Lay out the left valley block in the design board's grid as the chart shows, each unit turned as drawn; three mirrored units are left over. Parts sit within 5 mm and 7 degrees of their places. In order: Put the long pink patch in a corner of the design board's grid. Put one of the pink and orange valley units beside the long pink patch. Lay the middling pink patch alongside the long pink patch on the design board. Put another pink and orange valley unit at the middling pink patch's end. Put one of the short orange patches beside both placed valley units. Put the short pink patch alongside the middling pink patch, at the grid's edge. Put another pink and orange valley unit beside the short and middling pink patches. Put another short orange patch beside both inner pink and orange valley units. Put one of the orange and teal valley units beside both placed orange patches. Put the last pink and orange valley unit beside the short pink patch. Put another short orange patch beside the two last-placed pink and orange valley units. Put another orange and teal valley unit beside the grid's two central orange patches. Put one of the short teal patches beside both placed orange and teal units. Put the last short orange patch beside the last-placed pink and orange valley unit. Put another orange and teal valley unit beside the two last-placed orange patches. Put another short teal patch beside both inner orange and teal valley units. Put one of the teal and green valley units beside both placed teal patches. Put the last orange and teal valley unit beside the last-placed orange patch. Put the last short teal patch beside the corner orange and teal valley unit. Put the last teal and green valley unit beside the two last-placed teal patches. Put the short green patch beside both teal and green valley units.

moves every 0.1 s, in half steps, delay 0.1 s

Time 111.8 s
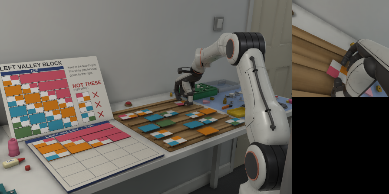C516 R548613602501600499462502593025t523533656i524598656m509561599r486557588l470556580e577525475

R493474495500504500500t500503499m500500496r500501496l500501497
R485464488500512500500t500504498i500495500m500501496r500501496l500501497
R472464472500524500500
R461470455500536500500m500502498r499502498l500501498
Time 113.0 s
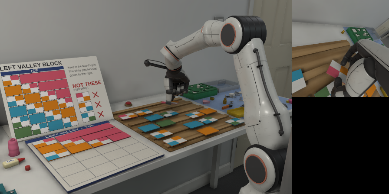C516 R527604573497600498539503592026t523533655i524597657m509564592r486560582l469559574e564512452

R446500400496570499500
R447500398494570500500
R447500398494570500500
R446500396494572500500
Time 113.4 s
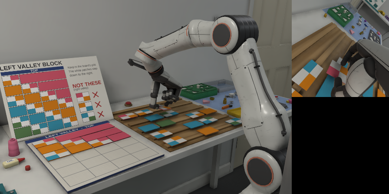C516 R516603552495600499580505560026t523533655i524597657m509564592r486560582l469559574e556513449

R447502396493570502500
R448502395493570502500
R449502397493570502500
R446504396495572502500
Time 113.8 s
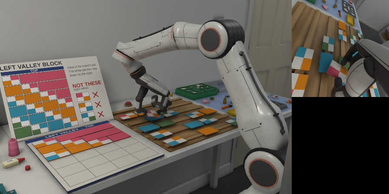C516 R505603530493600502599507511026t523533655i524597657m509564592r486560582l469559574e548517449

R447506396495570502500
R450508395494570504500
R450510395496570505500
R449512397497570503500
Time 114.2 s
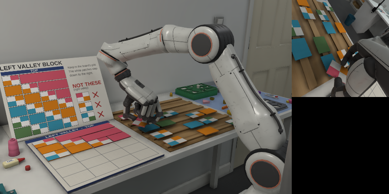C516 R494605508493600506591509459026t523533655i524597657m509564592r486560582l469559574e543518448

R456512408497564503500
R463510422497554503500
R478506446496534505500
R488504470496518505500
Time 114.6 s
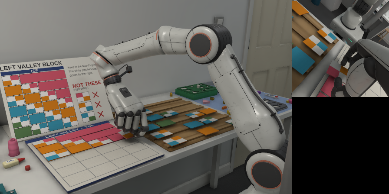C516 R485607490496599509565510425026t523533655i524597657m509564592r486560582l469559574e543518446

R496502488
R500500496497502503500
hold
hold
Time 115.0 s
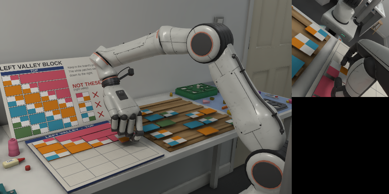C516 R484608488495600508561509421026t523533655i524597657m509564592r486560582l469559574e543517446

hold
hold
R504498501
R506498502
hold
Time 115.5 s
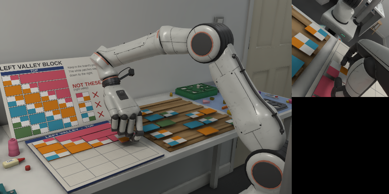C516 R484608488494600507561509421026t523533655i524597657m509564592r486560582l469559574e543517446

hold
hold
R501506498
R501512498498498499500
R503516499
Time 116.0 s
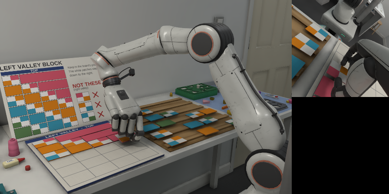C516 R484609488494600507561509421026t523533655i524597657m509564592r486560582l469559574e543518446

R503514499
R503510499
R503506499t500503499r500501499
Rt500501500i500499500r500500499
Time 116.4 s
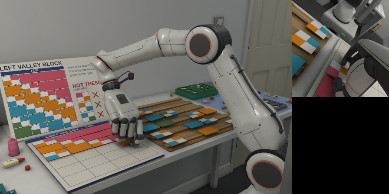C516 R484612488495600507562508422026t523533655i524597657m509564592r486560582l469559574e542518446

R502500501t500499500i500501500r500499500
R502500501t500499500i500502500
Rt500498500i500503500
Rt499497501i499503500r500501500
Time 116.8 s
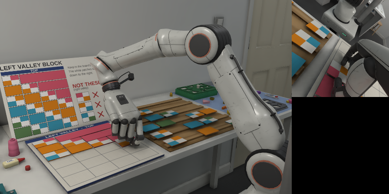C516 R484612488495600506562508422027t523532655i524598657m509564592r486559582l469559574e542518447

Ri499504501
Rt500499500i499504501
hold
Ri499504501
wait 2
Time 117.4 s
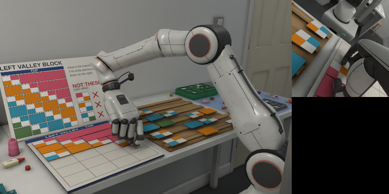C516 R484612488495600506562508422031t523530655i523601657m509564592r486560582l469559574e542518447

R503494499i500504501
R503486499t499498505i498508507m500499502r500499502l500499502
R508474501t497499504m500499507r499500505l501497504
R519468505i499500503m500499510r500499505l501497505
R544468515t500500502i500496500m500500508r500500505l501497504
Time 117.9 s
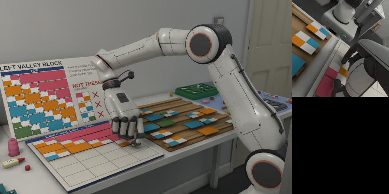C516 R485609488494600507562509422036t521528659i521609663m509562597r486559585l470556577e544517446

R571472523499502497500t500500502m500500505r500501504l501498504
R591480530499504497500t501500501i500498499m500500503r500500503l501500503
R604490535497504497500r500500503
R608496537r500499502l500501502
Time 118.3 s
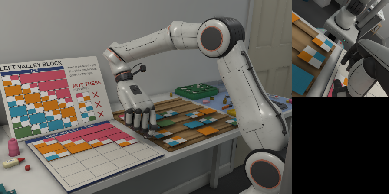C516 R500604493495600506561508421033t521529661i522604662m509562604r486559591l470554582e554512444

R610498538497502497500m500500501r500499502
R611498536498504495500l500501502
R611500536498504495500r500499502
R611502536498502495500r500499501
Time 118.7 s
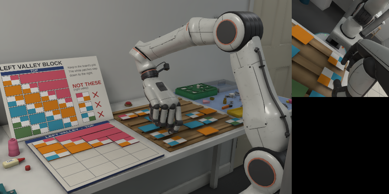C516 R523604501496600504559506420033t522529661i522604662m509562605r486558593l470555584e563509444

R611504536498502495500
R610508538498504495500
R606508536
R597508533500502496500
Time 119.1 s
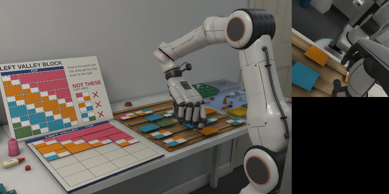C516 R547605509497600502557504418033t522529661i522604662m509562605r486557594l470556585e569508445

R582506527500502496500
R556506517500502496500
R529504509
R509502504
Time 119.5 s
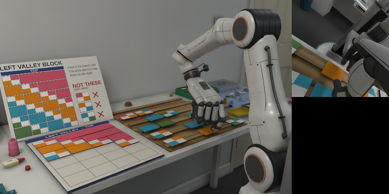C516 R561606514498600501556502418033t522529661i522604662m509562605r486557594l470556585e572508447

R504500501
hold
hold
hold
hold
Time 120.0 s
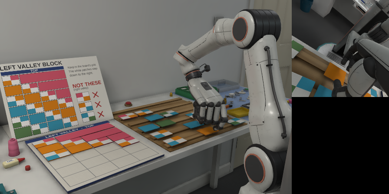C516 R562607515499600502557502418033t522529661i522604662m509562605r486557594l470556585e572508447

R501510498
R499522497
R499524497
R501516498t501502495i501497495
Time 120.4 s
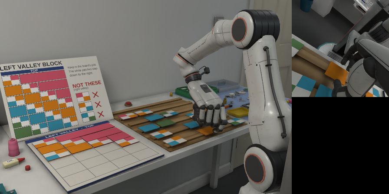C516 R562610515499600502557502418033t522529661i522604662m509562605r486557594l470556585e572509448

R501512498t502505494i502495494
R500510500i501496496
R500506500t501503498i501496499
R503504499i500495500
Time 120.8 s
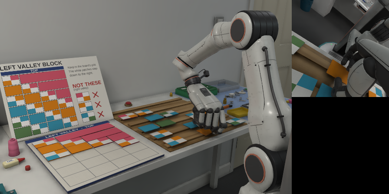C516 R562613515499600502557502418026t524533655i524599657m509562605r486557594l470556585e571509449

Rt499497503i500499500
Rt499501502i500498499m500500498r500500498l500500499
R500502500t500503502m500499495r500500496l501500496
Rt500504500i500498499r500500496
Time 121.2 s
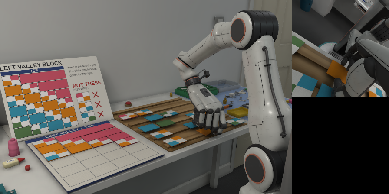C516 R562613515499600502556502417026t523532657i524598656m509562603r486557592l470556583e571509449

Rt500504498i500497499m500500495r500500496l501501496
R501494498m500500495r500500496l501501496
R501486498m500500496r500500496
R495474496t501503499m500500496r500501496l500501497
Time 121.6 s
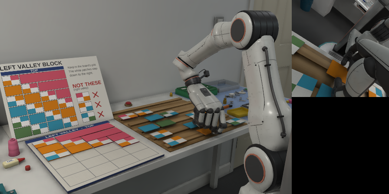C516 R562612515499600502557502418025t523533656i524598656m509561597r486557586l470557578e572509448

R484466492m500501496r500501497l500501497
R461466483t501504497i501495499r499501497
R439470475500498500500m500501498r499502498l500501498
R417480466502498501500
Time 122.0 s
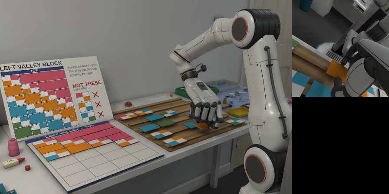C516 R554605511499600502557502418026t524533654i524598656m509563592r486558583l470558575e570508445

R406490460
R402496458501498503500t500504499r500501499
R401498458
R402500458500498504500
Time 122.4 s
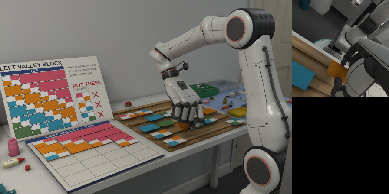C516 R533603503499600503558503419026t524533654i524598657m509563592r486560582l469559574e565508443

R402500458
R402500458502498505500
R402500458
R402500458502498505500
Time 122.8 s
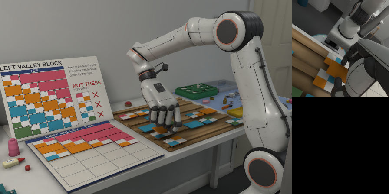C516 R512604494498600505559505420026t524533654i524598657m509563592r486560582l469559574e557510443

R402500458
R402504458502498505500
R404508461
R402510460500498504500
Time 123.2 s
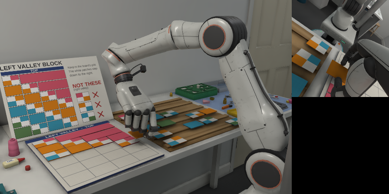C516 R490605485497600507560507420026t524533654i524598657m509563592r486560582l469559574e547514443

R406510460500498504500
R415510463502498507500
R428510470502498507500
R453506482
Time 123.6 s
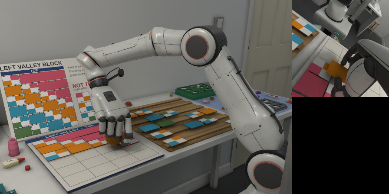C516 R472607477496600507561508421026t524533654i524598657m509563592r486560582l469559574e537520443

R476504491
hold
R500500500
hold
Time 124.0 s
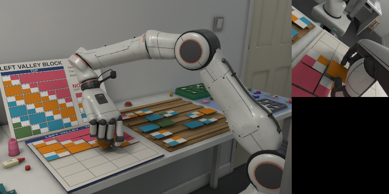C516 R468608475495600507561509421026t524533654i524598657m509563592r486560582l469559574e535522443

hold
R502506501
R503514499498498499500
R503516499
